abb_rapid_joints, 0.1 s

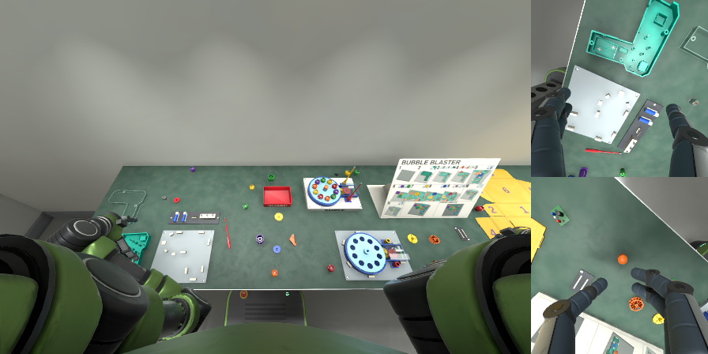R joints 75 39 61 17 -66 151, 275 -858 842, -3 2 -100, -65 76 3, 33, tips 0 -26 146, 12 24 147, -12 24 146. L joints 58 -6 138 24 -98 153, 297 483 912, 1 0 -100, 94 34 1, 126, tips 0 75 145, 12 -74 147, -12 -74 147. Torso joints 569. Base. Head 0 54. Camera 104 2 1565, 58 0 -81, 0 -100 0
T_ROB_R: MoveAbsJ [75.4,39.1,61.0,17.2,-65.9,151.5], vmax, fine, tool0;
T_ROB_R: g_MoveTo 32.5;
T_ROB_R: Set_thumb [0.0,-25.6,145.7];
T_ROB_R: Set_index [11.5,24.1,146.9];
T_ROB_R: Set_middle [-11.5,24.0,146.4];
T_ROB_L: MoveAbsJ [58.1,-5.7,137.8,24.0,-97.6,152.6], vmax, fine, tool0;
T_ROB_L: g_MoveTo 126.1;
T_ROB_L: Set_thumb [0.0,75.2,145.4];
T_ROB_L: Set_index [11.5,-74.1,146.5];
T_ROB_L: Set_middle [-11.5,-74.1,146.5];
Set_torso [569.1];
Set_base [0.0,0.0,0.0];
Set_head [0.0,54.4];

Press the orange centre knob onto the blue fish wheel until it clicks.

T_ROB_R: MoveAbsJ [75.4,39.3,60.3,17.3,-65.6,151.3], vmax, fine, tool0;
T_ROB_R: g_MoveTo 32.3;
T_ROB_R: Set_thumb [0.0,-25.6,145.8];
T_ROB_R: Set_index [11.5,24.2,146.8];
T_ROB_R: Set_middle [-11.5,23.4,146.2];
T_ROB_L: MoveAbsJ [57.8,-5.9,138.1,23.8,-97.6,152.7], vmax, fine, tool0;
